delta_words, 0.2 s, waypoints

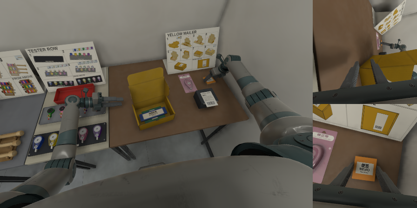R 424 747 696, -11 94 32, 95 1 30, 75. L -233 688 444, 85 43 31, 40 -90 14, 40. Base. Head -12 58. Camera 763, 0 85 53, 100 0 0

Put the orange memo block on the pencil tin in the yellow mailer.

R up 20 ccw 1 close 6 L near 1 tipaway 0 B500500500
